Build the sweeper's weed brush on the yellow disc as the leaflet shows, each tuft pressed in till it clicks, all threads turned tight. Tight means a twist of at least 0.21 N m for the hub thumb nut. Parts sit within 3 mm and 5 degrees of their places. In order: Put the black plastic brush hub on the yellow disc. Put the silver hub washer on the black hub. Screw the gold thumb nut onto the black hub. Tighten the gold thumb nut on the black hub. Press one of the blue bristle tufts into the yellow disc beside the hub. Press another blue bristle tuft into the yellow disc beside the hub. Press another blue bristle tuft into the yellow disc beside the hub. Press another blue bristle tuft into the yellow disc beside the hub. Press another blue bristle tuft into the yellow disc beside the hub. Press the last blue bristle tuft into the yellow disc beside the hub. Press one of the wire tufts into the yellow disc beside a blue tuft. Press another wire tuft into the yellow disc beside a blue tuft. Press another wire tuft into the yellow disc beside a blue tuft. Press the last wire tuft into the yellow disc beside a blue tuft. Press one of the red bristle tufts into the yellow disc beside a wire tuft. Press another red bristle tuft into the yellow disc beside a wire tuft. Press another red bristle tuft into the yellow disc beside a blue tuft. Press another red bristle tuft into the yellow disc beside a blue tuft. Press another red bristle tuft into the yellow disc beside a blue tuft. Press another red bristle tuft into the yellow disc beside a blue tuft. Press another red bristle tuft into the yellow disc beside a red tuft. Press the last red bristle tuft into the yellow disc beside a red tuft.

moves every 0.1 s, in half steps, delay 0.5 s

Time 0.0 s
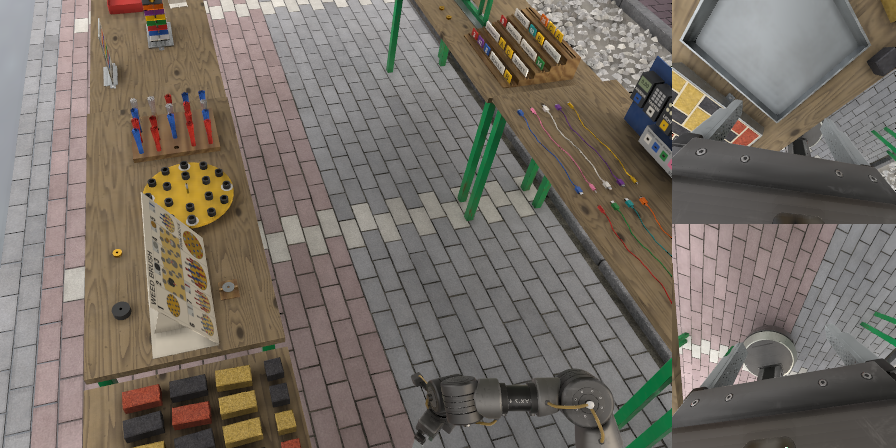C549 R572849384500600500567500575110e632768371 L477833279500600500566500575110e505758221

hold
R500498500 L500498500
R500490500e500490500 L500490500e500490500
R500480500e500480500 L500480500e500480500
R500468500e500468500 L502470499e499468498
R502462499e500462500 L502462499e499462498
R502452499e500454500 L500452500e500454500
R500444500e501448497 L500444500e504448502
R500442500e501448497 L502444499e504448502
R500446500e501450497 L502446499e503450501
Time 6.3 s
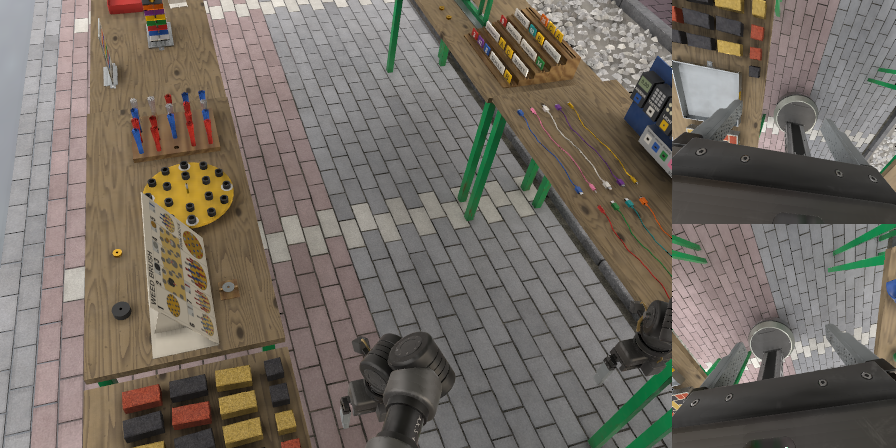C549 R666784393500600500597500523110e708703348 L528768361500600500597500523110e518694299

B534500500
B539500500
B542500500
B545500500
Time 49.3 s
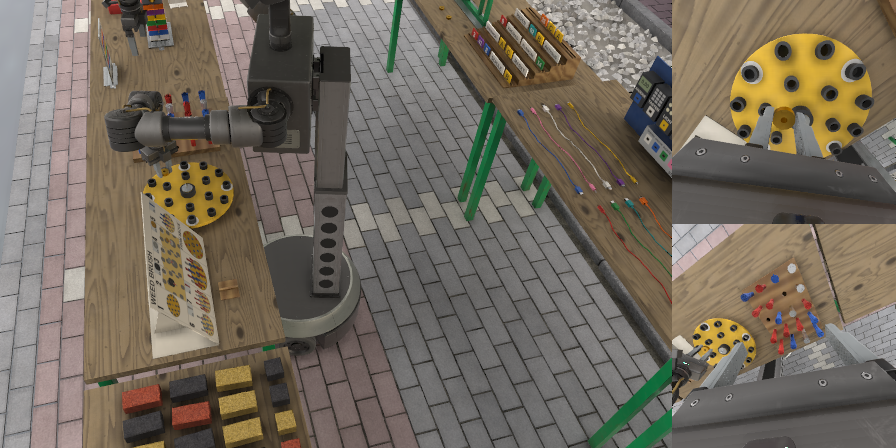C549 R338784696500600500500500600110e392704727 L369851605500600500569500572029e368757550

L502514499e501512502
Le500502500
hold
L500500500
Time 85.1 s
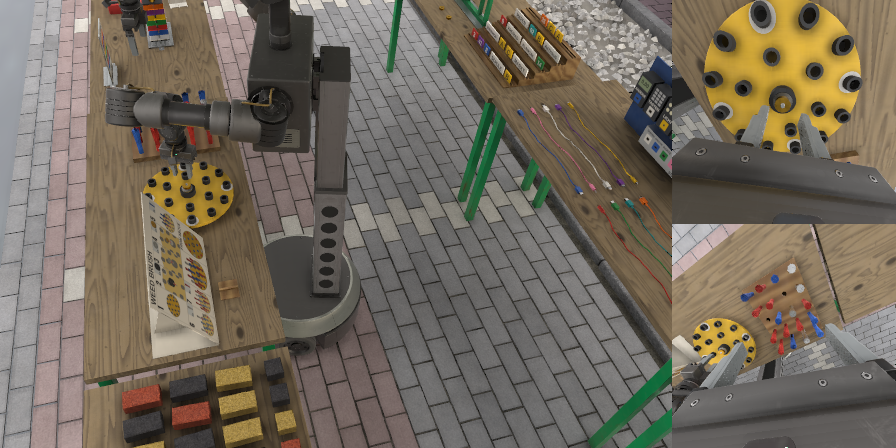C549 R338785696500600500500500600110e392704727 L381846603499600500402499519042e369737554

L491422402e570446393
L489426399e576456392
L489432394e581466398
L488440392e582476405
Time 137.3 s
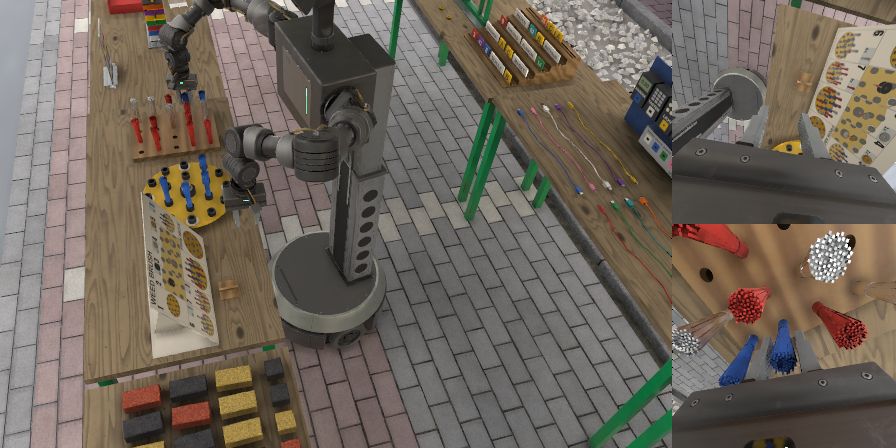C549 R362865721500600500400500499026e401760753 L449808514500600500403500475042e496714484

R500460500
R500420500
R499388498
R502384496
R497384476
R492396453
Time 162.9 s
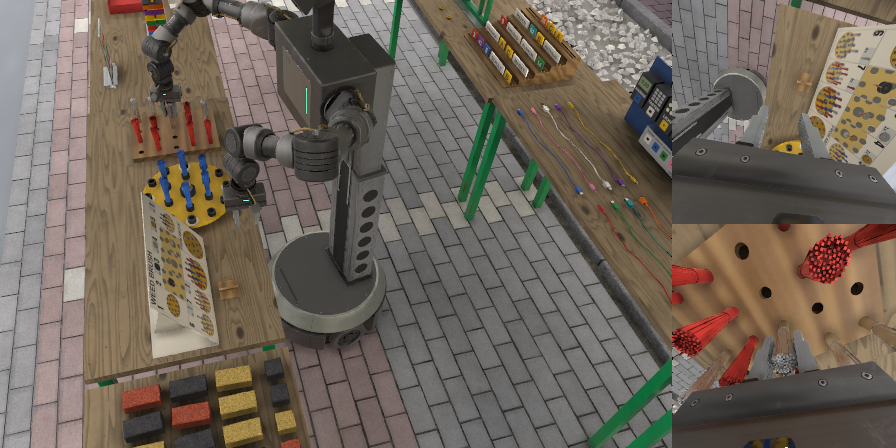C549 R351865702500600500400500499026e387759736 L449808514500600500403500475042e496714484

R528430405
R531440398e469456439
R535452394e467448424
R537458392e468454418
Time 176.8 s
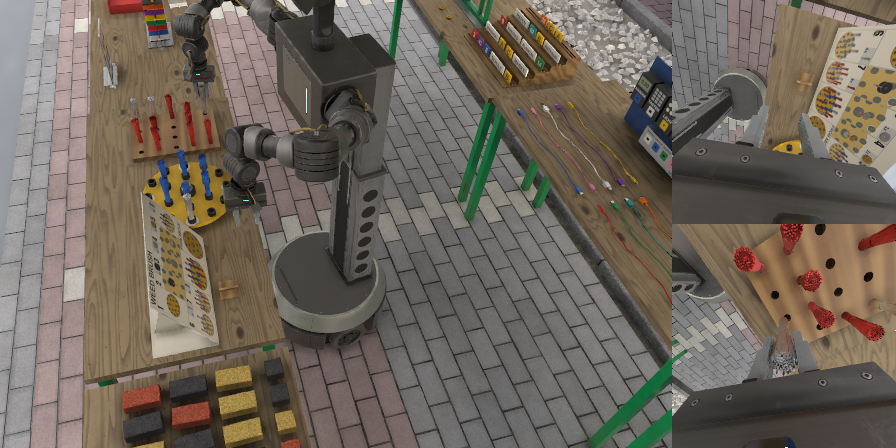C549 R385841703500600500400500499026e404754756 L449808514500600500403500475042e496715484

R527488427e455434405
R524494440e473402392
R522494441e486368363
R526492425e495372332
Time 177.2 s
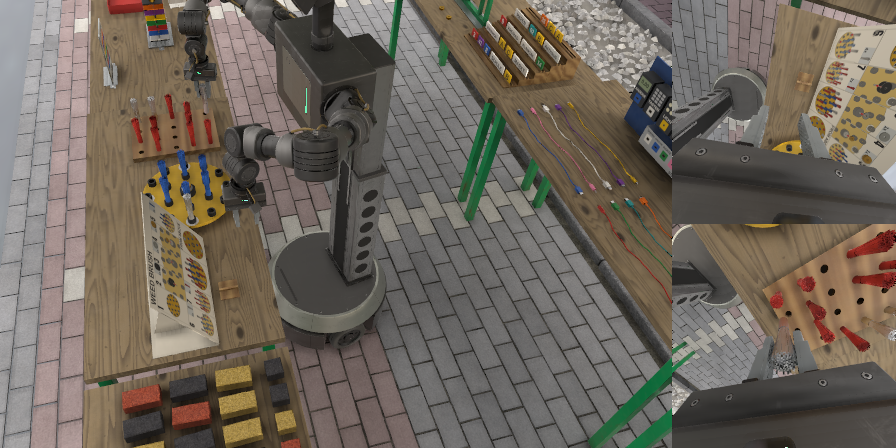C549 R390831687499600500400499499026e393744744 L449808514500600500403500475042e496714484

R534494403e493420325
R540500390e484484350
R543504387e476530378
R540510390e476554393
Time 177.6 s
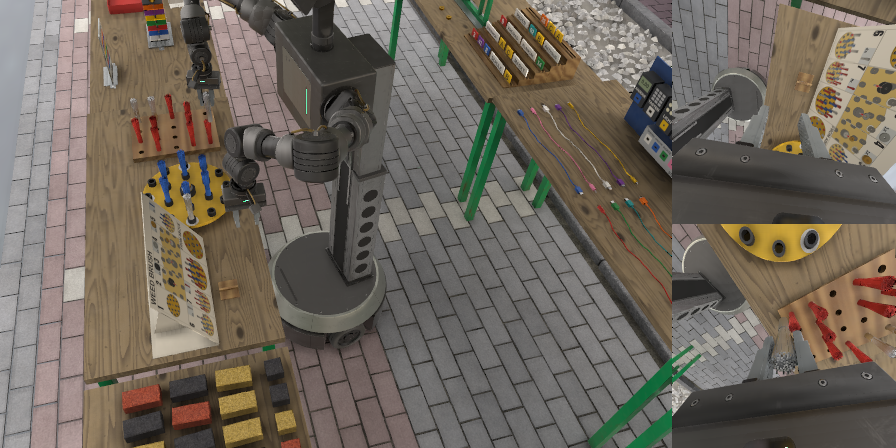C549 R396828670500600500400500499026e383723716 L449808514500600500403500475042e496715484

R538514394e485552389
R540522393
R540530393
R537550400
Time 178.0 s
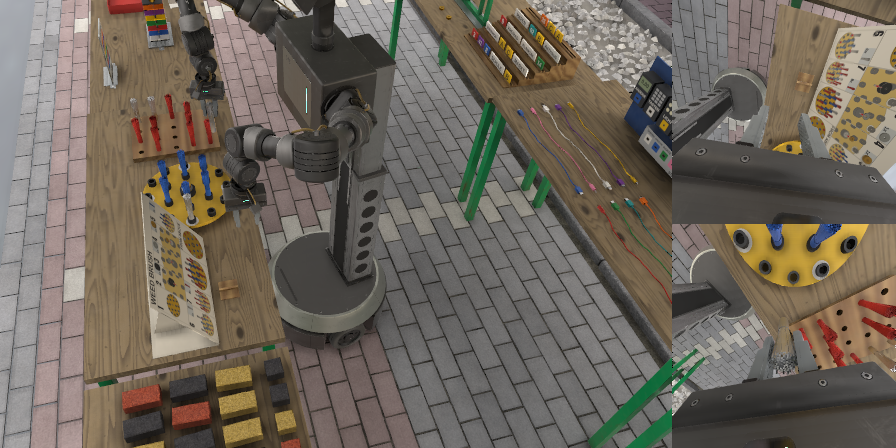C549 R403827651500600501400500499026e379715685 L449808514500600500403500475042e496715484

R529566418
R517572452
R506564480
R501546497e498538485
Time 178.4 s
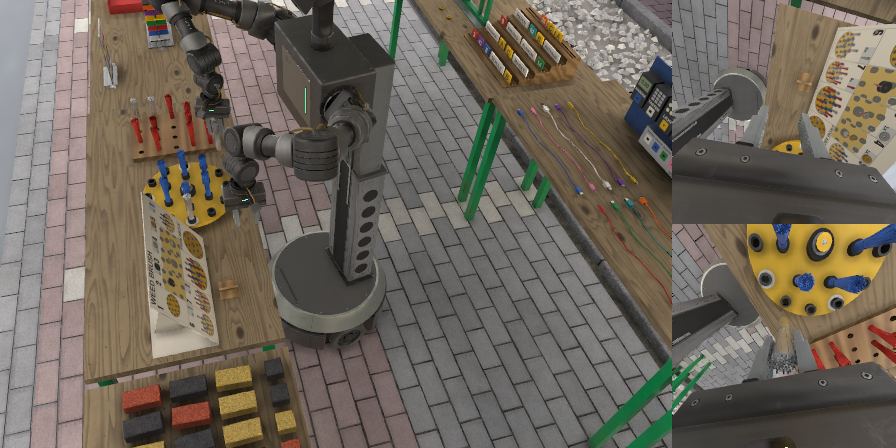C549 R409830633500600501400500499026e378722668 L449808515500600500403500475042e496714484

R501526502
R501510502
R500504500
hold
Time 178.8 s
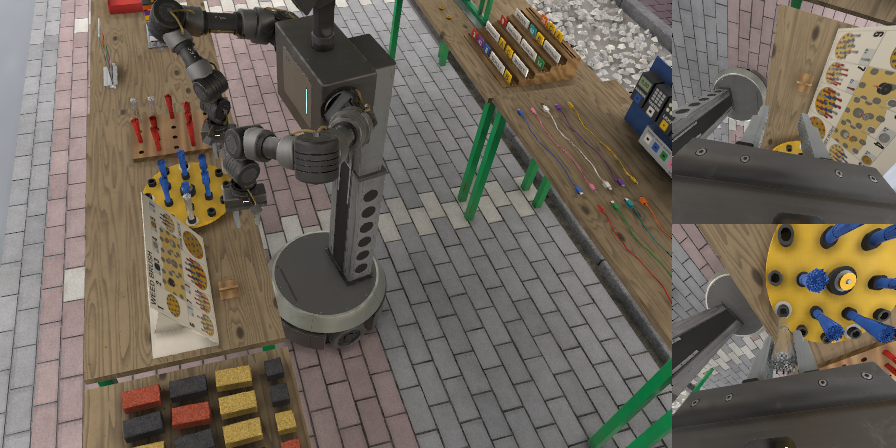C549 R415843615500600501400500499026e379737647 L449808514500600500403500475042e496714484

hold
hold
hold
hold
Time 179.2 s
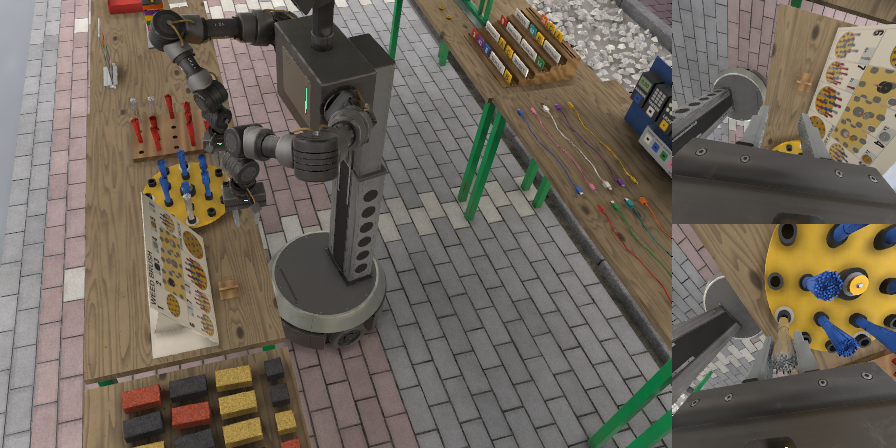C549 R415848615500600500400500499026e379740646 L449808514500600500403500475042e496715484

R500504500
R499512503
R499518503
R499518503
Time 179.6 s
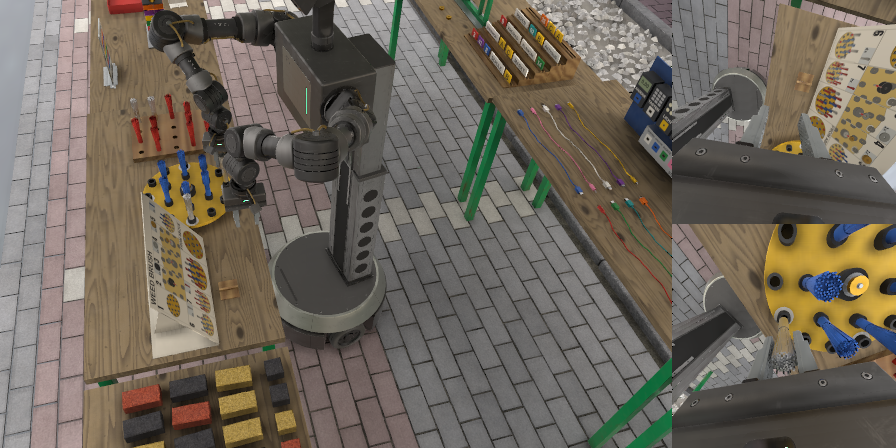C549 R415849615500600500400500499026e379740646 L449808514500600500403500475042e496715484

R500518500
R502520499
R500514500
hold
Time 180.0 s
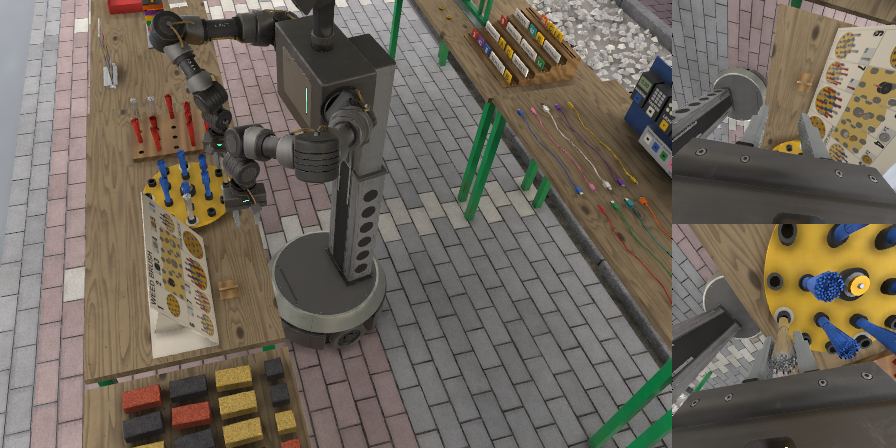C549 R415850616500600500400500499026e379742646 L449808514500600500403500475042e496715484

hold
hold
R502512499
R502526499e495534503
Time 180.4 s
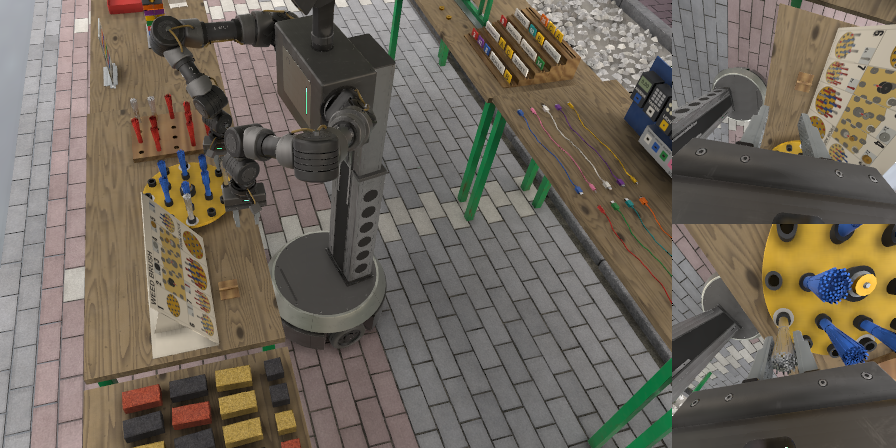C549 R415854616500600500400500499026e379745645 L449808514500600500403500475042e496715484

R500532500e494548506
R499532503e494544509
R498534504e496538505
hold
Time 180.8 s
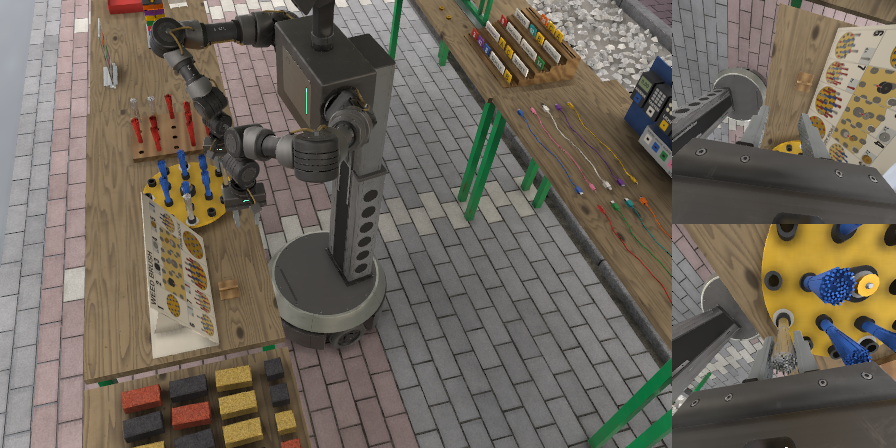C549 R415855616500600500400500499026e379746645 L449808514500600500403500475042e496715484

R499522503
R499508503
R499500503
R499494503
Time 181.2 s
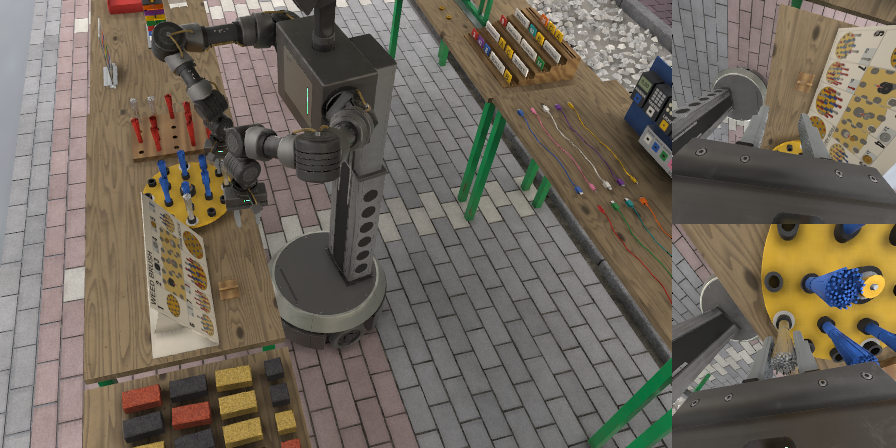C549 R415857615500600499400500499026e377750647 L450807515500600500403500475042e496715484

R499492503
hold
hold
hold
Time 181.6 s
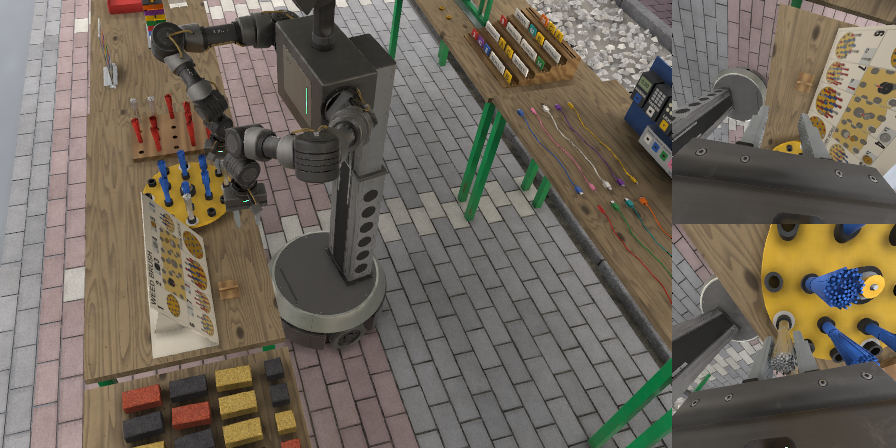C549 R415857615500600500400500499026e378750647 L449808514500600500403500475042e496715484

R498492501500500500516
hold
hold
hold
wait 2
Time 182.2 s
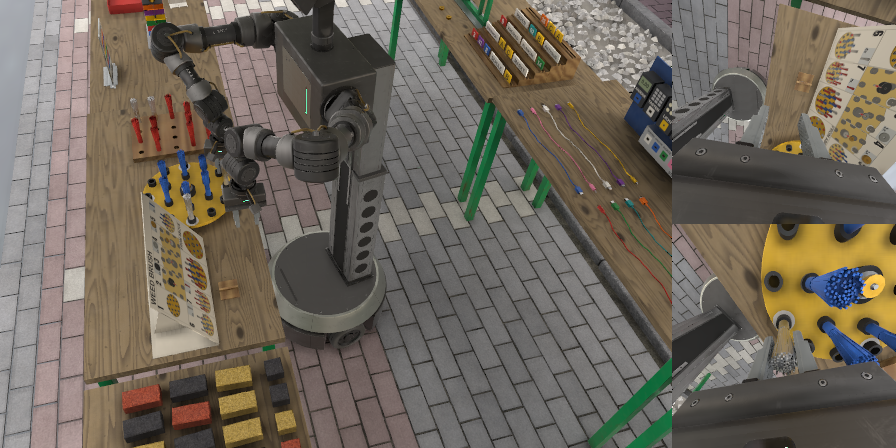C549 R415857616500600500400500499026e378750647 L449808514500600500403500475042e496714484

hold
R501462502
R501422502
R498394504
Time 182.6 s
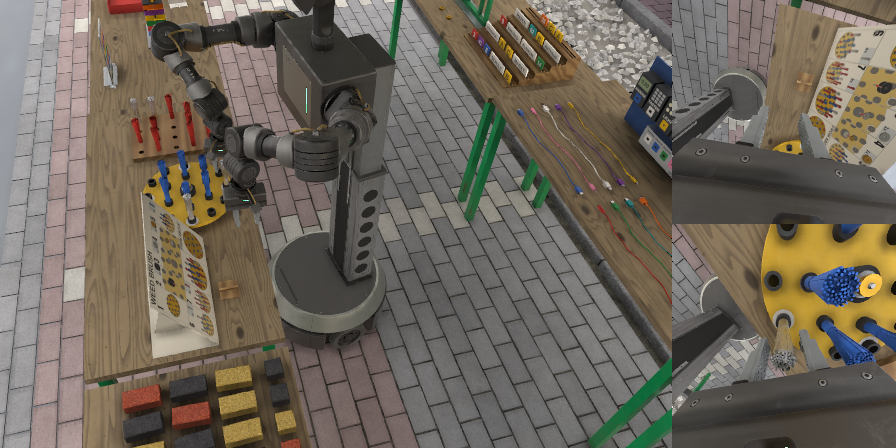C549 R415856616500600500400500499042e378750647 L449808514500600500403500475042e496715484

R491396512e508402535
R468416536e497418568
R445448563e485450601
R427480583e477484622
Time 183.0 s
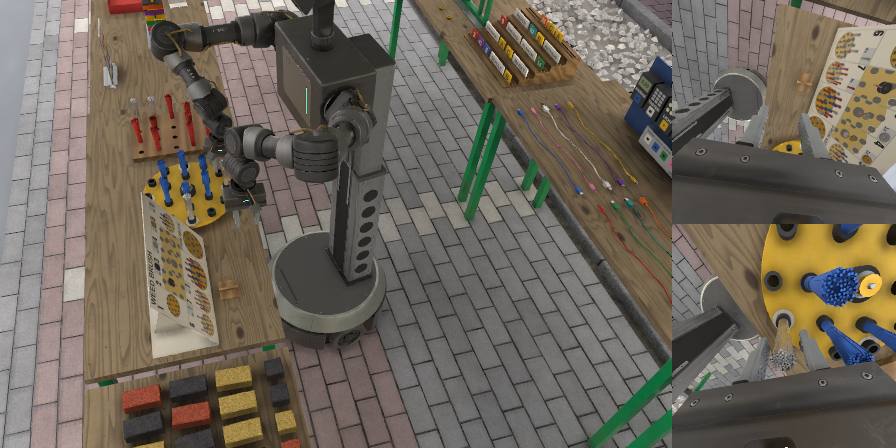C549 R415851616500600500400500499042e378743648 L449808514500600500403500475042e496714484

R421498589e478500629
R421508589e483510628
R423508585e491516626
R422508586e497532631
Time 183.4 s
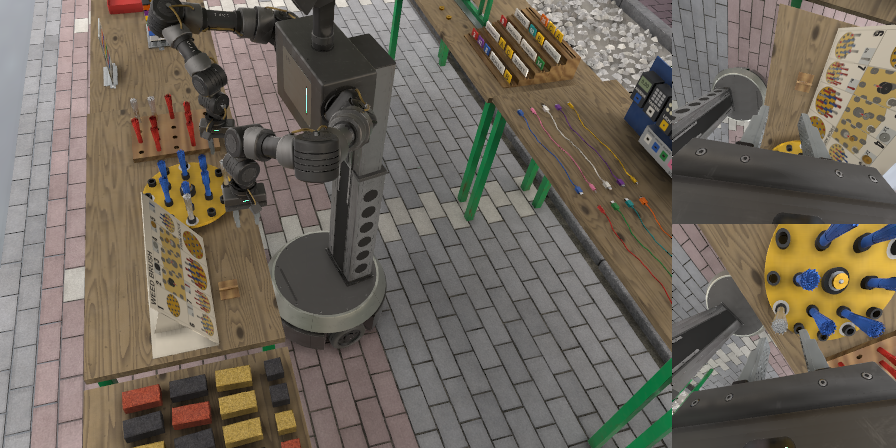C549 R413834618500600500400500499042e378730655 L449808514500600500403500475042e496715484

R423508588e505534626
R422510591
R423508588
R423508588e523532598
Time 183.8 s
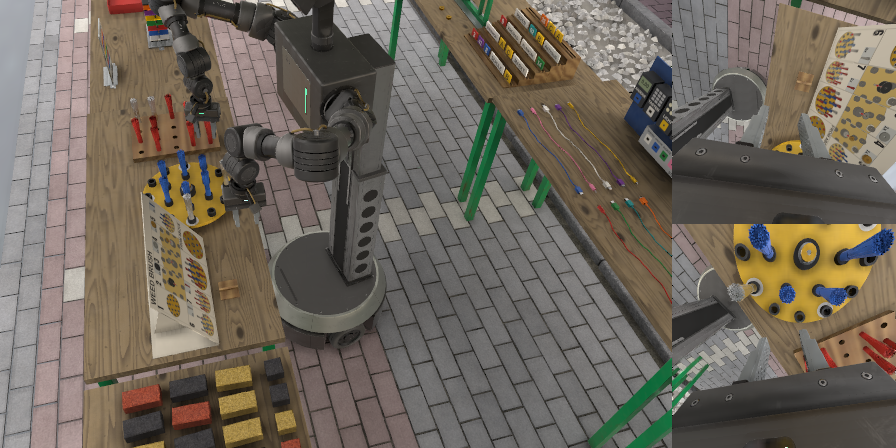C549 R396832637500600500400500499042e374729686 L449808514500600500403500475042e496715484

R423506585
R423508588
R423508585
R422508586
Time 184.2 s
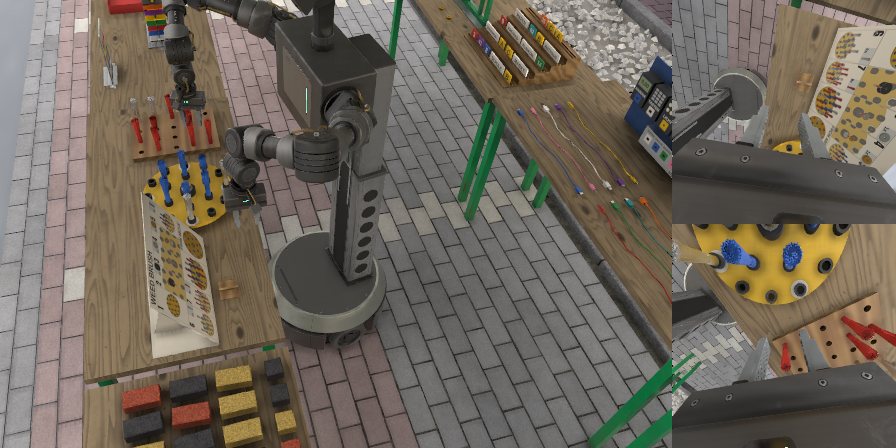C549 R381834655500600500400500499042e377735710 L449808514500600500403500475042e496715484

R422508586
R423508588e517506532
R424508587
R422506586e507516515
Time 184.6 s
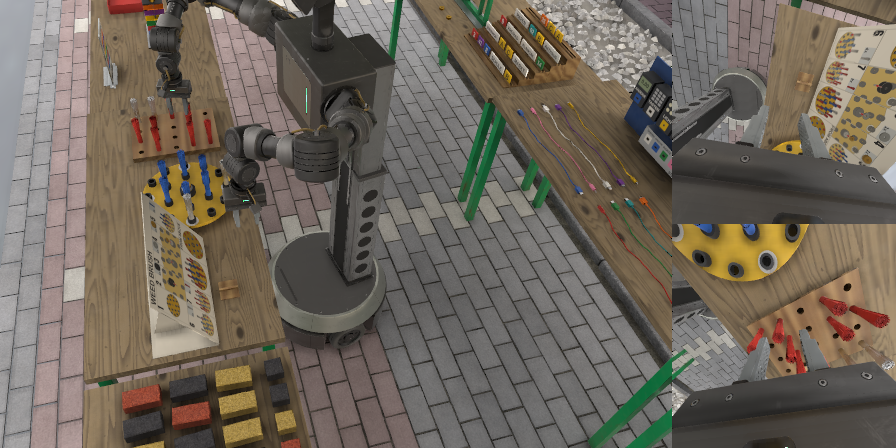C549 R366835672501600500400501499042e382740726 L449808514500600500403500475042e496715484

R422510586e501524509
R423520585
R428530578e488528484
R449544555e487534482
